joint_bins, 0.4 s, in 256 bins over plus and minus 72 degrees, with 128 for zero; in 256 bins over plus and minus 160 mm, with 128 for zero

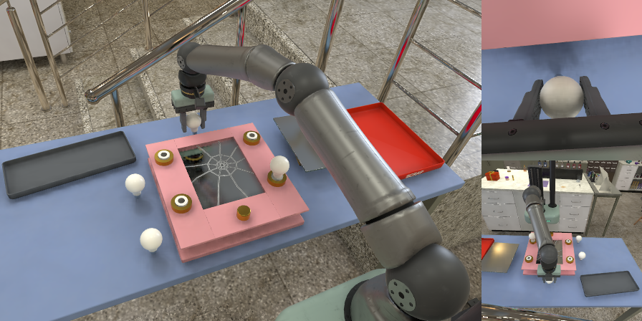R joints -4 66 18 48 -18 68 21, 730 142 908, 0 0 -100, 3 100 0, 45. Torso joints 560. Base. Camera -72 414 1626, 62 -34 -71, -41 -91 8

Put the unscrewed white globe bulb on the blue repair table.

128 129 128 128 128 127 128 96 128 128 128 128
